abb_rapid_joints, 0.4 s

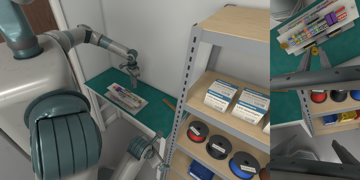R joints -18 9 -17 143 1 -95 20, 372 -161 133, 46 12 -88, 3 -99 -12, 128. L joints 69 59 -98 101 -107 67 44, 539 396 121, 0 0 -100, 2 100 0, 26. Torso joints 901. Base. Camera 122 -442 883, 34 67 -66, 87 -49 -5
T_ROB_R: MoveAbsJ [-17.8,8.9,-16.8,143.1,0.6,-94.9,19.7], vmax, fine, tool0;
T_ROB_R: g_MoveTo 128.0;
T_ROB_L: MoveAbsJ [68.6,59.2,-97.6,100.5,-107.0,66.6,44.5], vmax, fine, tool0;
T_ROB_L: g_MoveTo 26.5;
Set_torso [901.2];
Set_base [0.0,0.0,0.0];

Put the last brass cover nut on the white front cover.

T_ROB_R: MoveAbsJ [-17.8,9.0,-16.7,143.0,0.6,-94.8,19.7], vmax, fine, tool0;
T_ROB_L: MoveAbsJ [64.2,69.2,-95.0,104.3,-107.8,64.4,88.0], vmax, fine, tool0;
T_ROB_L: g_MoveTo 14.3;
Set_base [0.0,0.1,0.0];
